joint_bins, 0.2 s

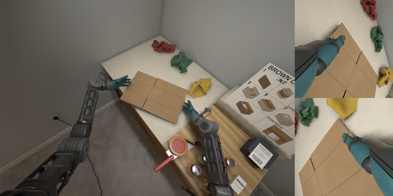R joints 1 13 -8 94 47 -47 84, 569 -133 900, 37 92 -17, 58 -36 -73, 31, tips 56 104 74, 27 143 97, 2 156 99, -22 145 96. L joints 27 12 4 62 65 -71 39, 642 200 935, -3 -98 -21, -78 -11 62, 29, tips 55 -104 74, 27 -144 96, 4 -153 102, -23 -149 91. Torso joints 452. Base. Head 10 62. Camera 223 11 1597, 46 8 -88, 17 -98 0

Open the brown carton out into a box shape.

122 129 129 140 124 132 127 40 128 128 128 128 128 128 128 127 129 128 130 125 127 130 127 140 128 124 139 78 128 128 128 128 128 128 128 128 128 129 131 130 128 128 128 128 128 128
